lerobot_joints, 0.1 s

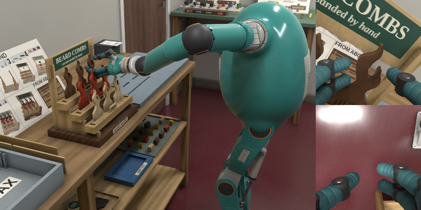R joints -3 59 -74 90 7 -31 -15, 19 -390 492, 2 -2 -100, 0 100 -2, 21, tips 0 -20 146, 12 18 146, -12 18 146. L joints 76 98 -96 117 -36 -37 -105, 565 412 1079, 99 -7 -11, -1 -87 49, 44, tips 0 31 146, 12 -30 146, -12 -29 146. Torso joints 489. Base. Camera -222 1654 1586, 34 -84 -43, -93 -38 -1
{"right_j1.pos": -3.2, "right_j2.pos": 59.5, "right_j3.pos": -73.7, "right_j4.pos": 90.3, "right_j5.pos": 6.7, "right_j6.pos": -31.2, "right_j7.pos": -14.9, "right_grip.pos": 17, "right_thumb_x.pos": 0.0, "right_thumb_y.pos": -19.6, "right_thumb_z.pos": 145.7, "right_index_x.pos": 11.5, "right_index_y.pos": 18.4, "right_index_z.pos": 146.5, "right_middle_x.pos": -11.5, "right_middle_y.pos": 18.4, "right_middle_z.pos": 146.5, "left_j1.pos": 76.3, "left_j2.pos": 98.4, "left_j3.pos": -95.7, "left_j4.pos": 116.5, "left_j5.pos": -35.6, "left_j6.pos": -36.7, "left_j7.pos": -104.5, "left_grip.pos": 35, "left_thumb_x.pos": 0.0, "left_thumb_y.pos": 31.3, "left_thumb_z.pos": 145.9, "left_index_x.pos": 11.5, "left_index_y.pos": -29.5, "left_index_z.pos": 146.5, "left_middle_x.pos": -11.5, "left_middle_y.pos": -29.4, "left_middle_z.pos": 146.4, "t1.pos": 488.8, "forward.pos": 0.0, "left.pos": 0.0, "turn_left.pos": 0.0}

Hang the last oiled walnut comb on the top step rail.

{"right_j1.pos": -3.3, "right_j2.pos": 59.5, "right_j3.pos": -73.7, "right_j4.pos": 90.3, "right_j5.pos": 6.6, "right_j6.pos": -31.2, "right_j7.pos": -14.9, "right_grip.pos": 17, "right_thumb_x.pos": 0.0, "right_thumb_y.pos": -19.6, "right_thumb_z.pos": 145.7, "right_index_x.pos": 11.5, "right_index_y.pos": 18.3, "right_index_z.pos": 146.4, "right_middle_x.pos": -11.5, "right_middle_y.pos": 18.3, "right_middle_z.pos": 146.4, "left_j1.pos": 76.3, "left_j2.pos": 100.4, "left_j3.pos": -95.6, "left_j4.pos": 118.9, "left_j5.pos": -35.3, "left_j6.pos": -36.9, "left_j7.pos": -105.1, "left_grip.pos": 37, "left_thumb_x.pos": 0.0, "left_thumb_y.pos": 33.3, "left_thumb_z.pos": 145.4, "left_index_x.pos": 11.5, "left_index_y.pos": -31.8, "left_index_z.pos": 146.4, "left_middle_x.pos": -11.5, "left_middle_y.pos": -31.7, "left_middle_z.pos": 146.4, "t1.pos": 488.8, "forward.pos": 0.0, "left.pos": 0.1, "turn_left.pos": 0.0}
